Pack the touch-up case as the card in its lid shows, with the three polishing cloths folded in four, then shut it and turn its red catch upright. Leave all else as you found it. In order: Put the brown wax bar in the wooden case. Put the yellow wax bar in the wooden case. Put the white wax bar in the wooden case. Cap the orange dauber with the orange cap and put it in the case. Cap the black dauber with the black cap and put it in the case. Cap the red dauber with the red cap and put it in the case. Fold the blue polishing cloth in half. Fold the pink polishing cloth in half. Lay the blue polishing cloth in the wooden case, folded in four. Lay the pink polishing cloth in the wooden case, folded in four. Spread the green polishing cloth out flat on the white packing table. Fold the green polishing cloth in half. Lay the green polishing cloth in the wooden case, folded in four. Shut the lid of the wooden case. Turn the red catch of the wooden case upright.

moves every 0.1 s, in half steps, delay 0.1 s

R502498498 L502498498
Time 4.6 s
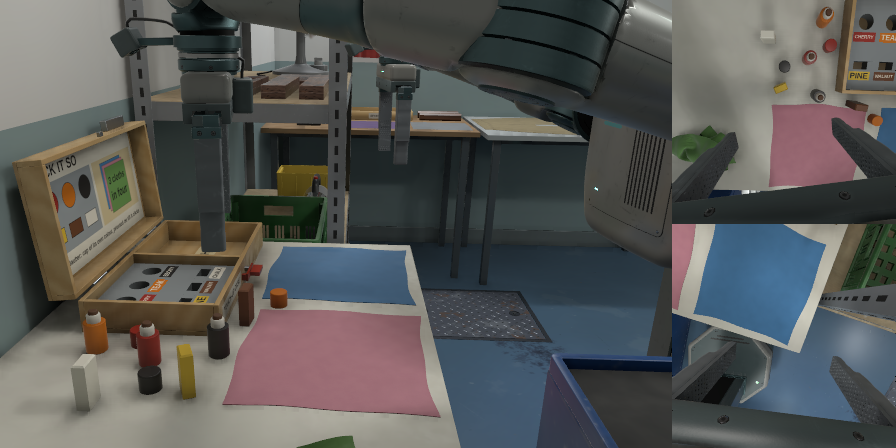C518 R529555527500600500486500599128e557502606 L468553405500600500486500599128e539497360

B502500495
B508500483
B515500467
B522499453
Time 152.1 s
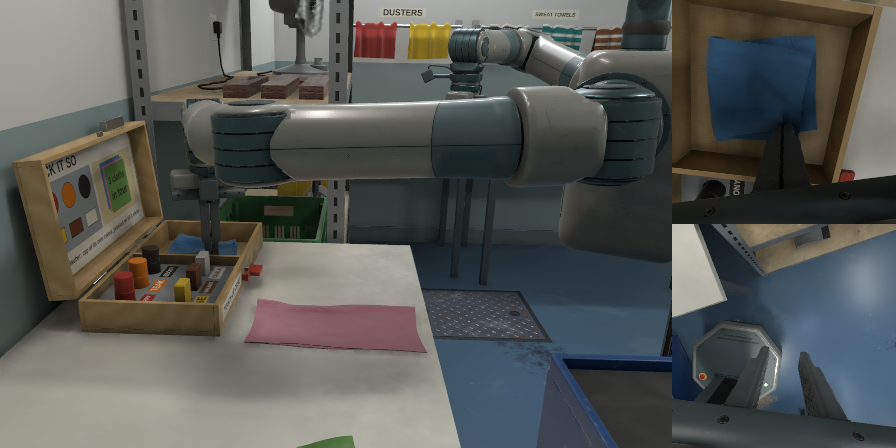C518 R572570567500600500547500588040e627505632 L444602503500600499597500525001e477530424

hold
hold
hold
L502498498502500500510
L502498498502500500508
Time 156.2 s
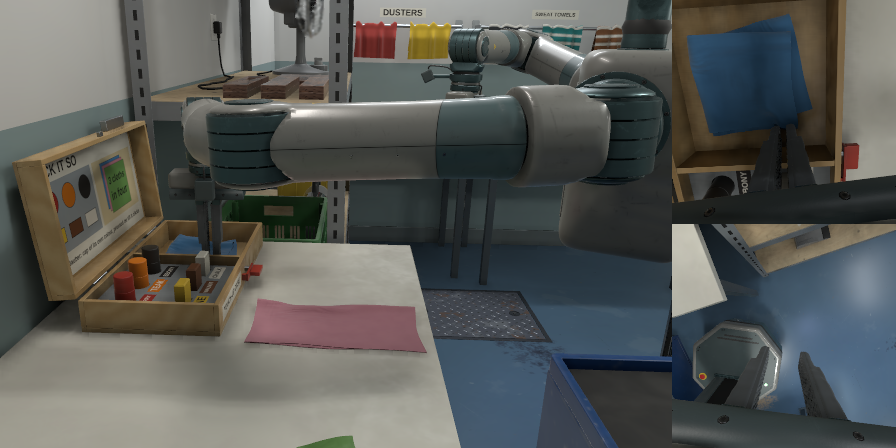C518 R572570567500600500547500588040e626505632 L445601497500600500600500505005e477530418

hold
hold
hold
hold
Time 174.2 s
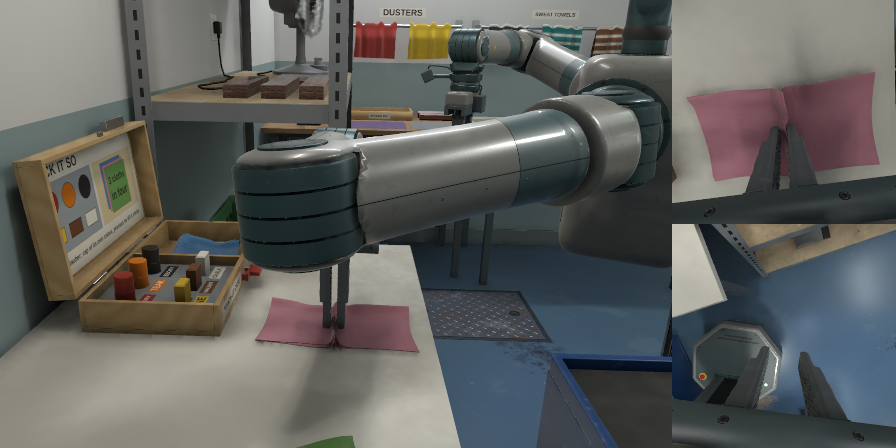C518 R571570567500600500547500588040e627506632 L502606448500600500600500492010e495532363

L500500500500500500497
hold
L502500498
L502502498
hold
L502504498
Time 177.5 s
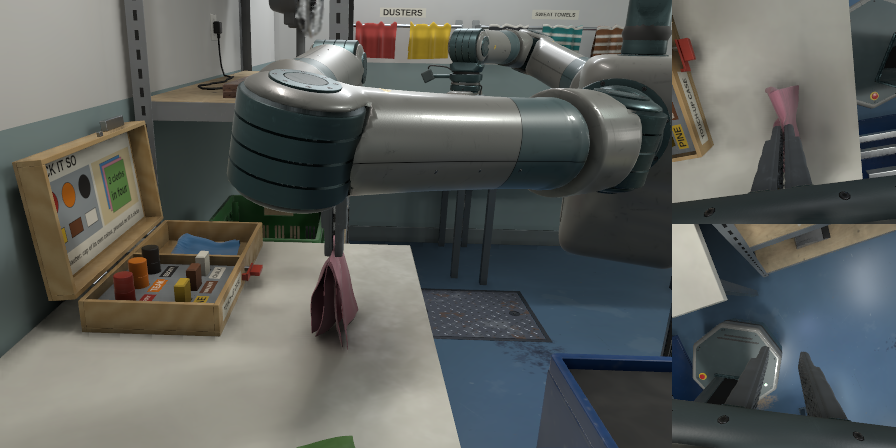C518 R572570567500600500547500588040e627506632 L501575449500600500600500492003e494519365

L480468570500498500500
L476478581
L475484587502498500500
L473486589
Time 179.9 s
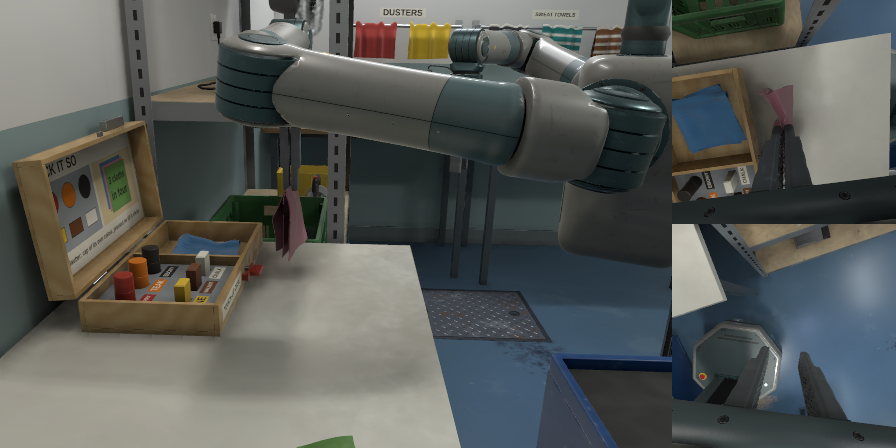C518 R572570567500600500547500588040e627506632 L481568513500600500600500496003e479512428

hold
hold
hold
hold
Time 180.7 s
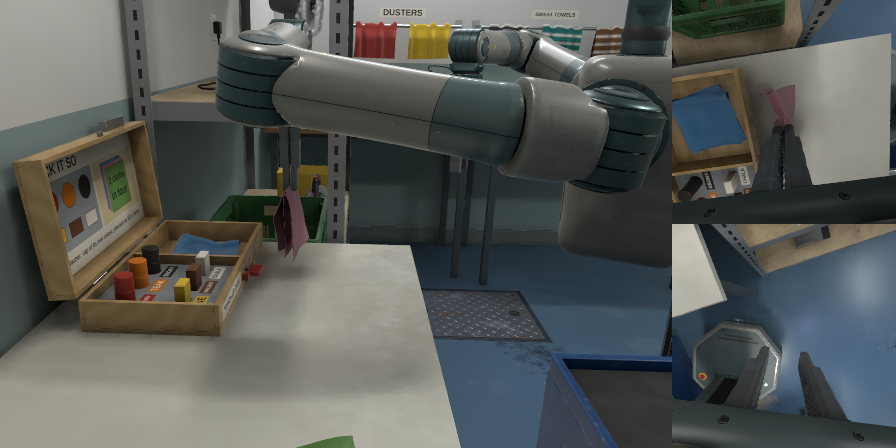C518 R572570567500600500547500588040e627506632 L481568513500600500600500496003e479512429

hold
hold
hold
hold
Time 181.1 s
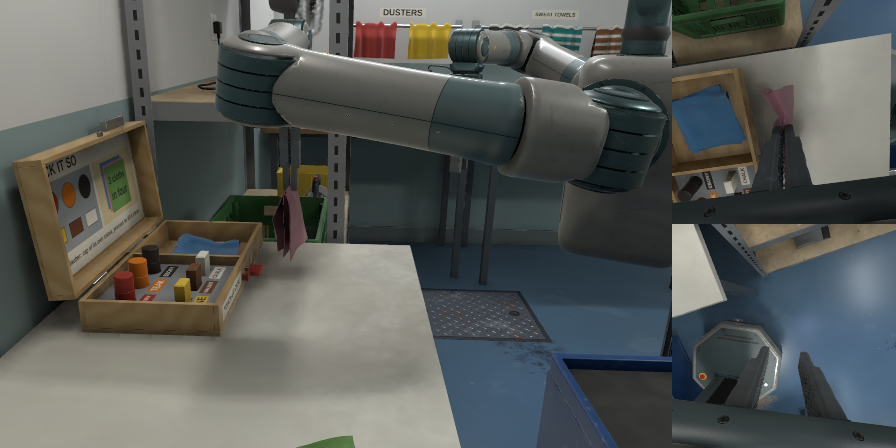C518 R572570567500600500547500588040e627506632 L481568513500600500600500496003e479512429

hold
hold
hold
hold
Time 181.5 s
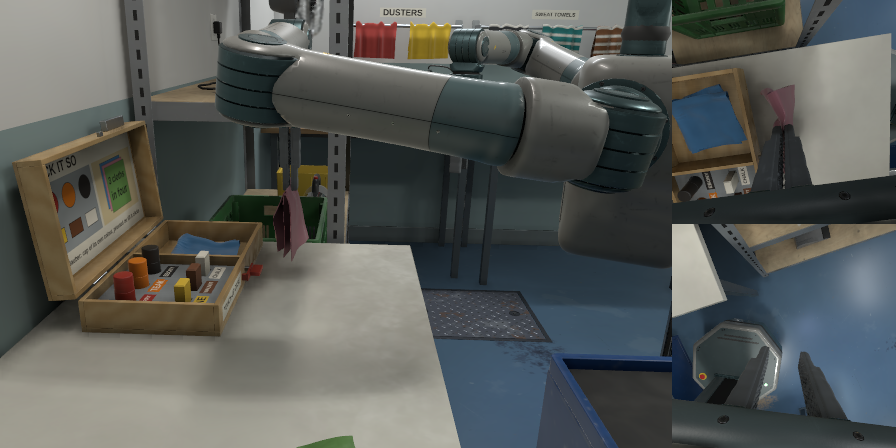C518 R572570567500600500547500588040e627506632 L481568513500600500600500496003e479512428

hold
hold
hold
hold
L488502496
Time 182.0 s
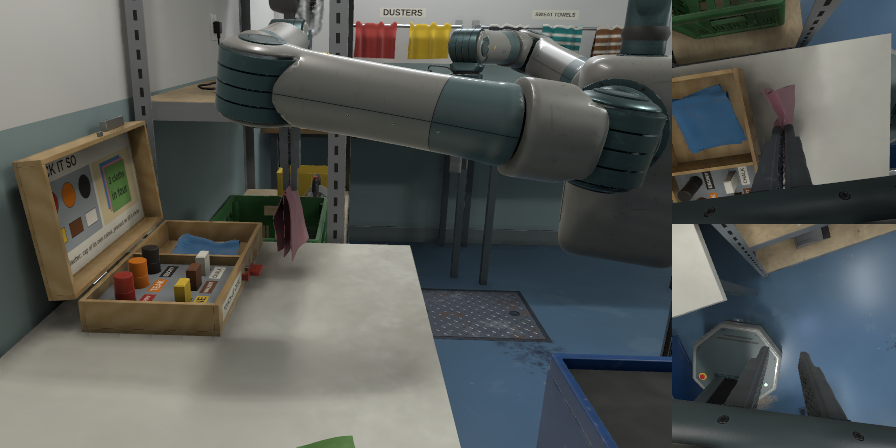C518 R572570567500600500547500588040e627506632 L481568513500600500600500496003e479512428

L474508496
L461514493
L452516494
L450516494500500502500
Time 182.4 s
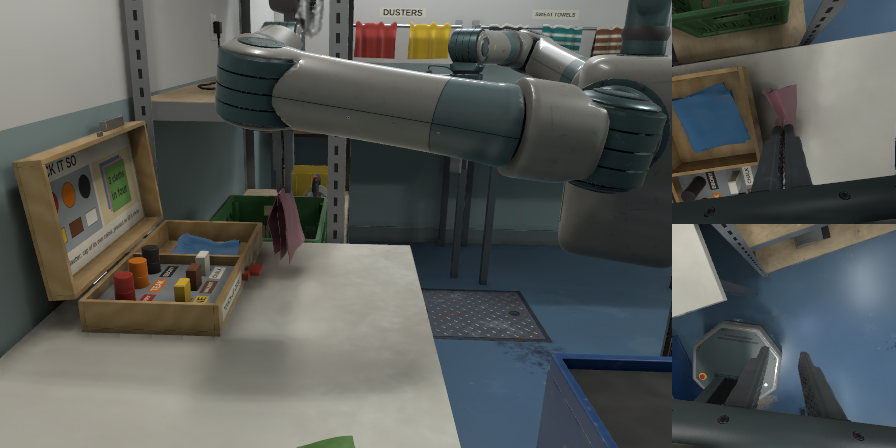C518 R572570567500600500547500588040e627506632 L476570512501600500600499496003e478513428

L448516495
L448516495
L448516497502498502500
L447514499501498504500
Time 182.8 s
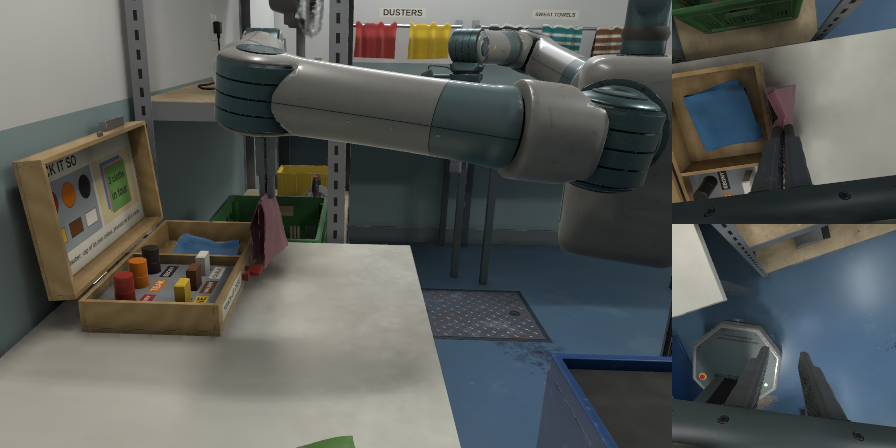C518 R572570567500600500547500588040e627506632 L468572512500600500600500496003e478515428

L447512499e500502512
L447512499
L447512499
L449514500
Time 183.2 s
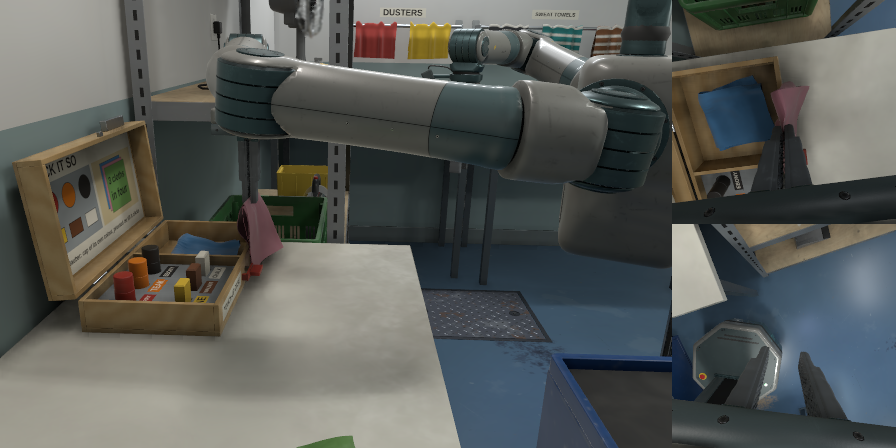C518 R572570567500600500547500588040e627506632 L460575512499600500600501497003e478516429

L449516500501500504500
L451516500
L453516500501500506500
L455518501
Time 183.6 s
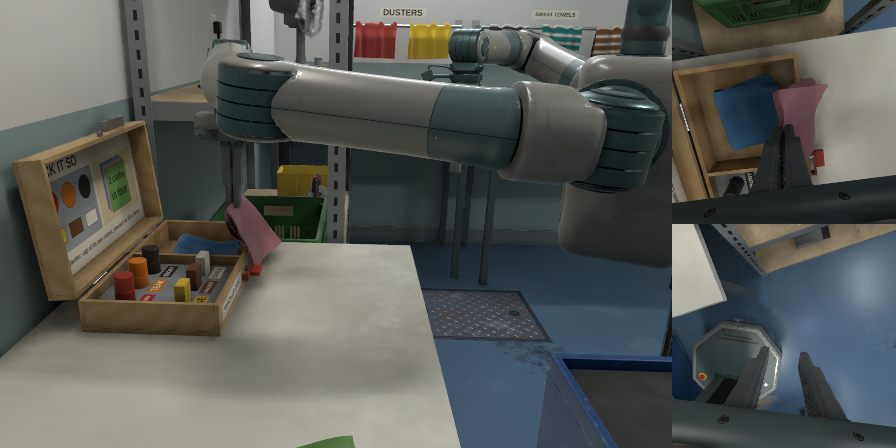C518 R572570567500600500547500588040e627506632 L452577512498600500600502497003e478517431

L455520501
L455520501499500504500
L457520501
L458518499501500506500
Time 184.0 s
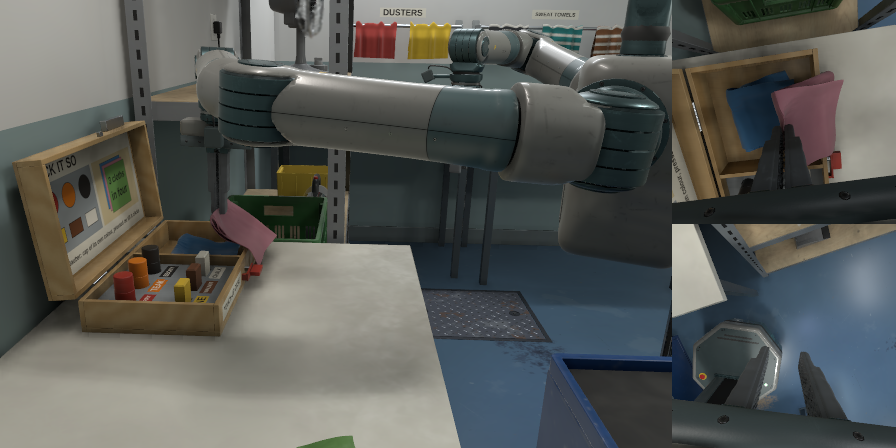C518 R572570567500600500547500588040e627506632 L445581513496600500600504497003e478519433

L460518499
L460518499501500506500
L462520500
L462520500
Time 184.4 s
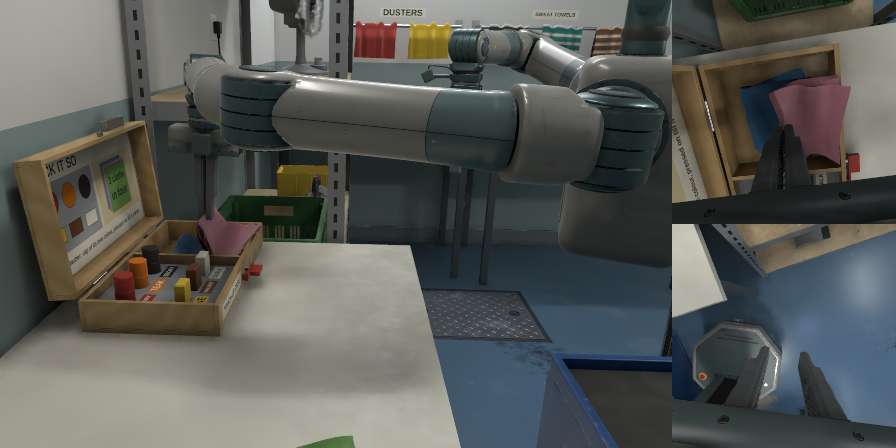C518 R572570567500600500547500588040e627506632 L438584513494600500600506497003e478521435

L464520500499500504500
L465518500
L468518499501500504500
L470518499e503508519
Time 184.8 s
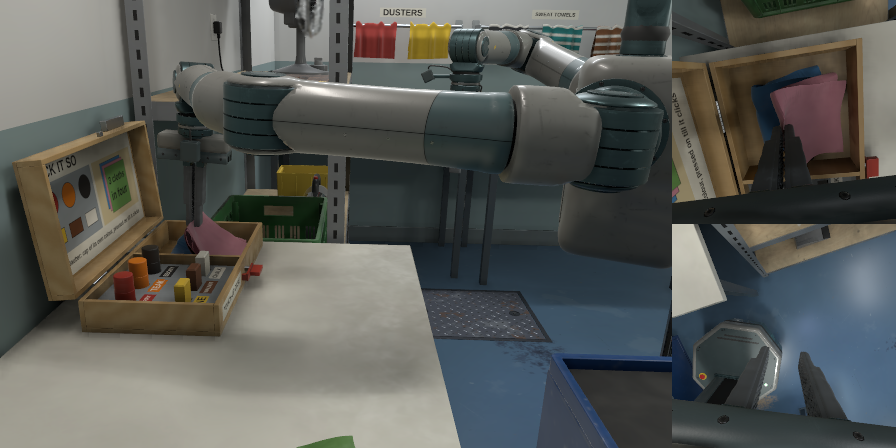C518 R572570567500600500547500588040e627506632 L432587513492600500600508497003e479523438

L472518499e502506523
L474518500
L474518498500500502500
L474518498
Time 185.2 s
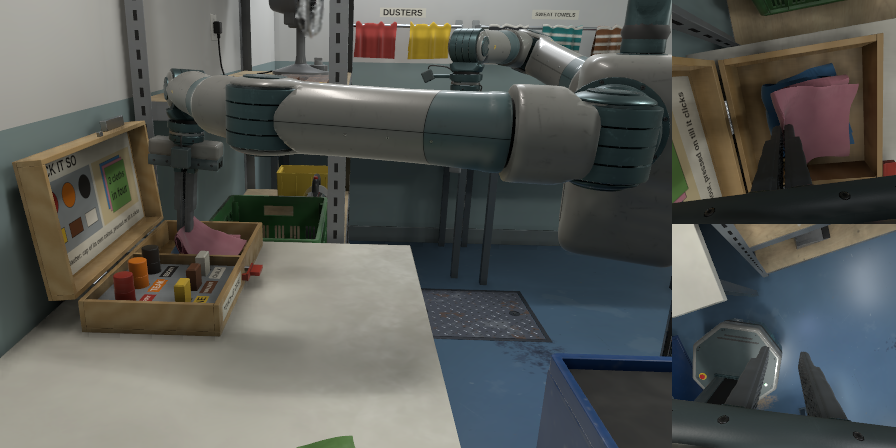C518 R572570567500600500547500588040e627505632 L428591513492600500600508497003e479524441

L476516498
L480516499
L484518499
L488520500
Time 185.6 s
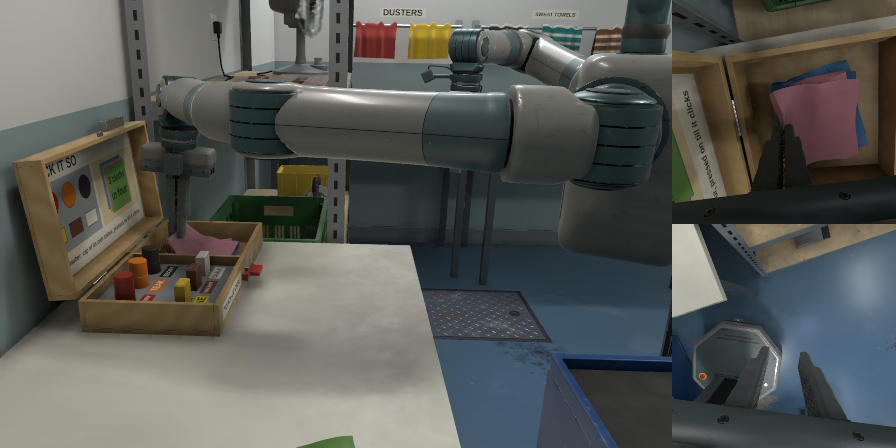C518 R572570567500600500547500588040e627505632 L424593513491600500600509497003e479525443

L490520498
hold
L498508498
hold
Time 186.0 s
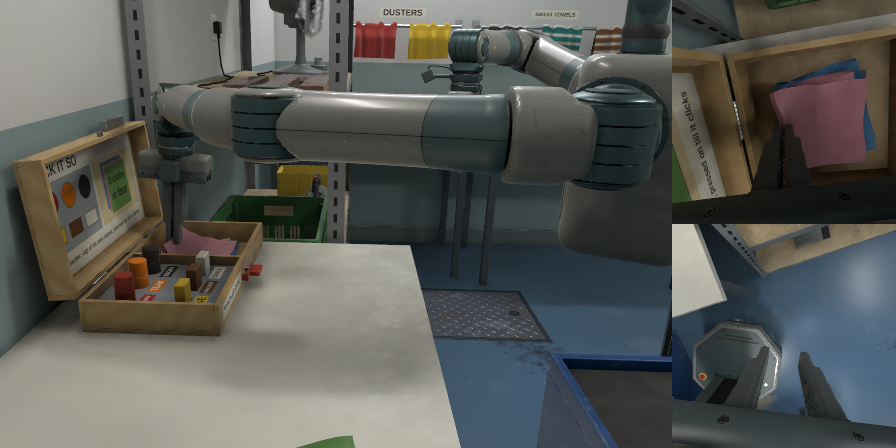C518 R572570567500600500547500588040e627505632 L423596513491600500600509497003e480527445

hold
hold
L500498498500500500510
L498498498500500500522
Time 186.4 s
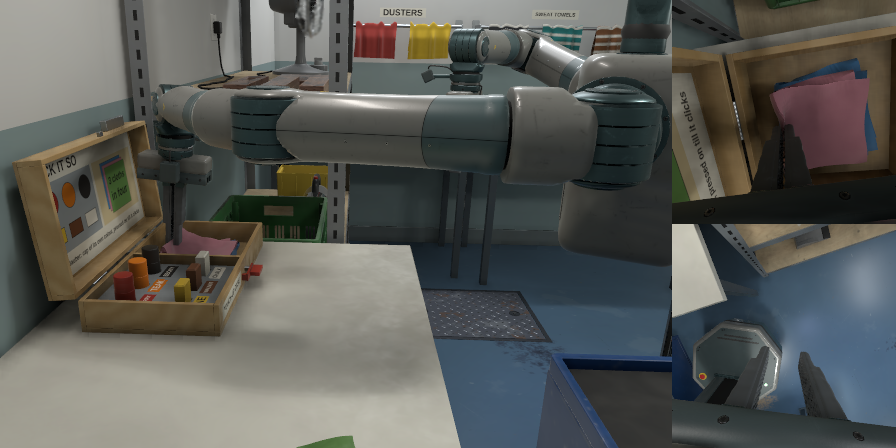C518 R572570567500600500547500588040e627505632 L423597513491600500600509497013e480527445

L498496498
L498494500500500500510
L498492500
L498488500
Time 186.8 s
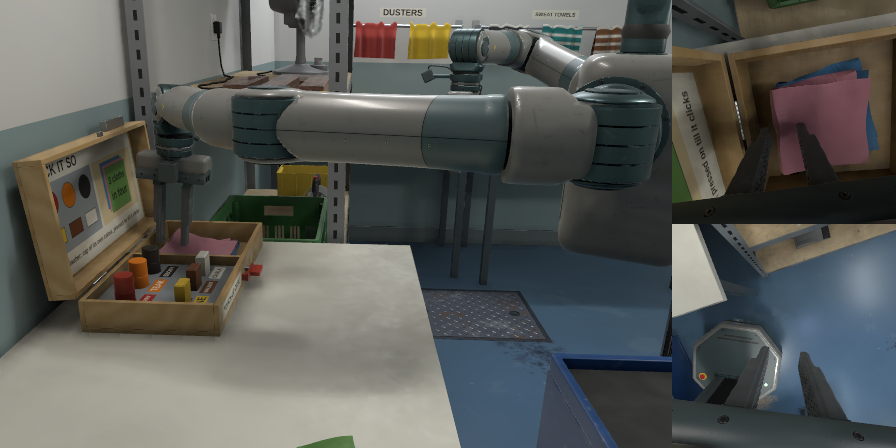C518 R572570567500600500547500588040e627505632 L422596514491600500600509497035e480527445

L498478498
L501470496
L501472496
hold
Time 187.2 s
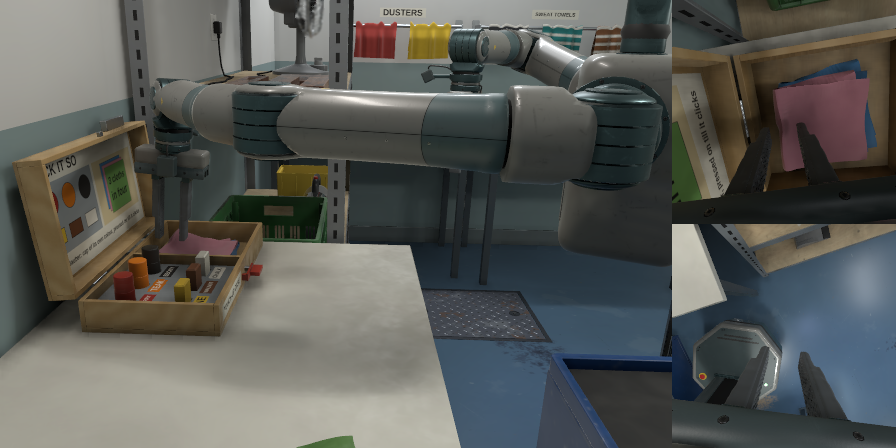C518 R572570567500600500547500588040e627505632 L422593514491600500600509497035e480526446

hold
hold
hold
L507484497
L511470496
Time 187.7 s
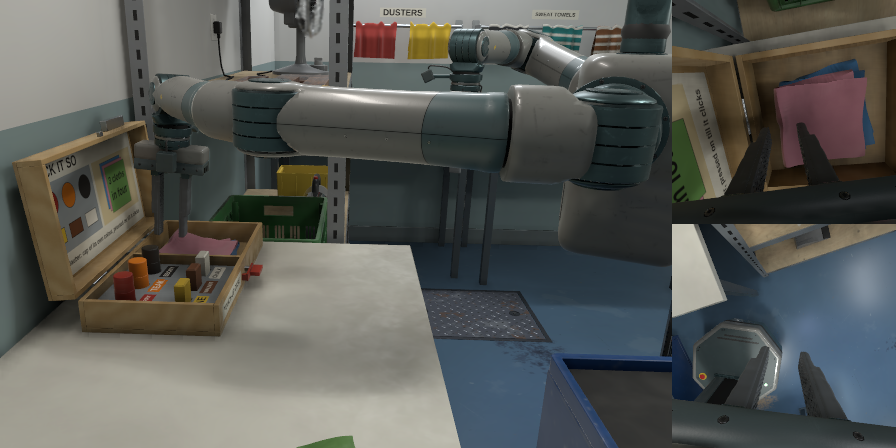C518 R572570567500600500547500588040e627505632 L421592514491600500600509497035e480525446

L517456495
L524448492500496498500
L536446490501488496500
L547446486501480492500e497472479
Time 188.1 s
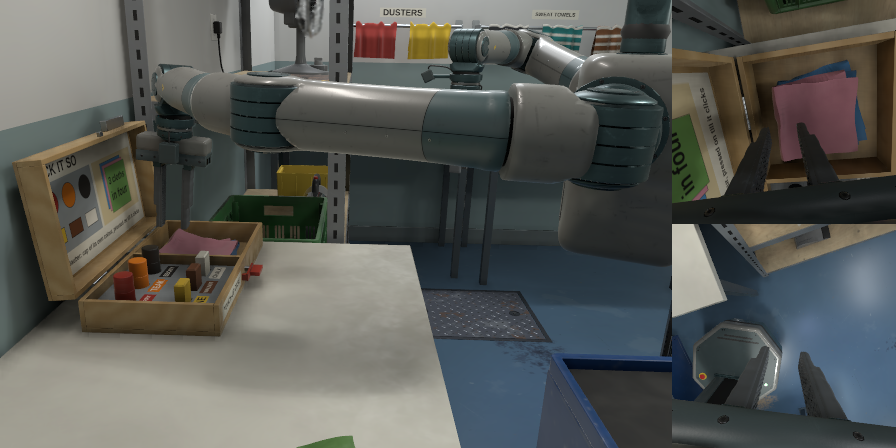C518 R572570567500600500547500588040e627505632 L423587513491600500600509497035e480523444

L560448484502472490500e496472473
L566452483502468488500
L563458484502468488500
L553466487502472488500
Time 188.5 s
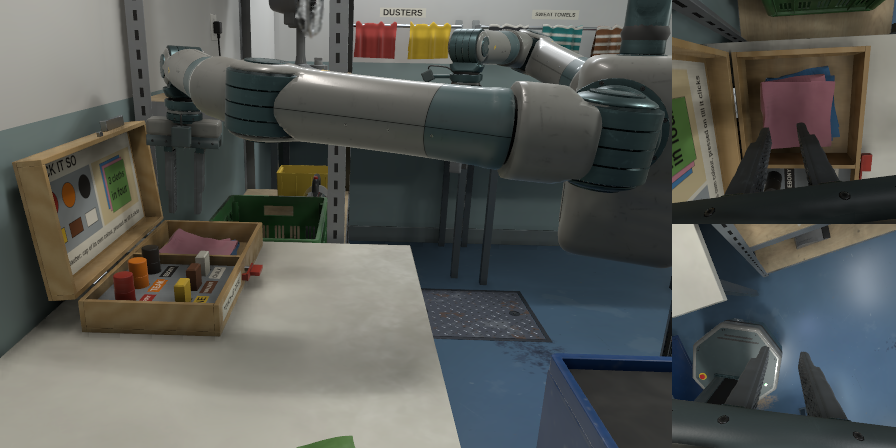C518 R572570567500600500547500588040e627506632 L431579511495600500599505510035e479518438

L536478490
hold
hold
L504496499
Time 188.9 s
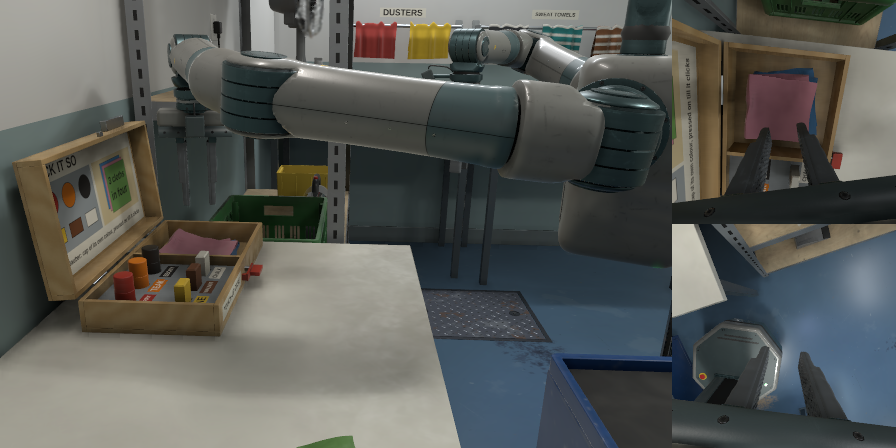C518 R572570567500600500547500588040e627506632 L438575510499600501598500522035e479517435

hold
hold
B498500504
B493499515
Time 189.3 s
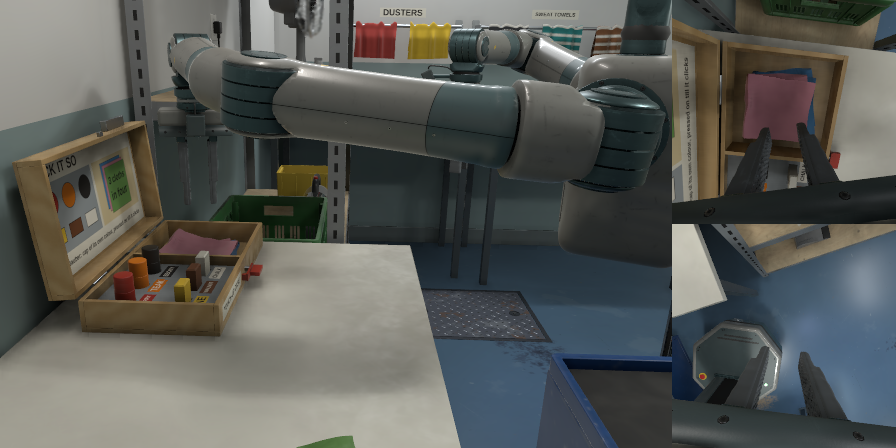C518 R572570567500600500547500588040e627506632 L438575510500600500598500522035e479517435

B486497531
B479496547
B473495559
B469494567
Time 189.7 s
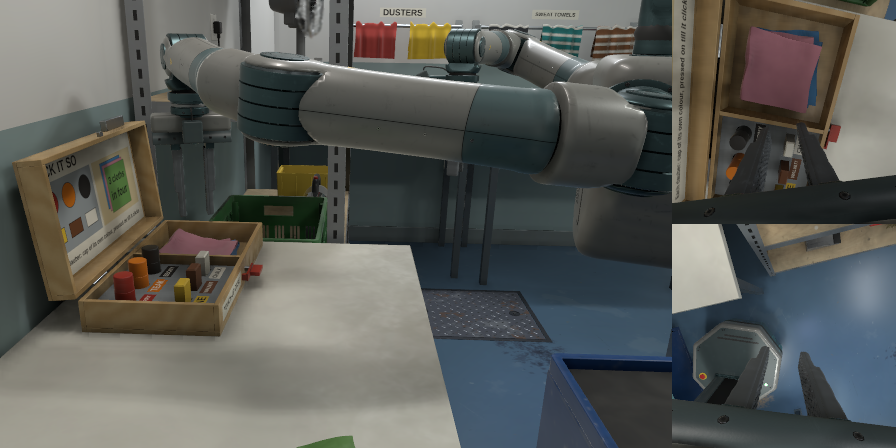C518 R568570559500600500537500593040e618505629 L441575488500600500595500532035e487516421

B468494571
B469494570
B471494564
B476495555
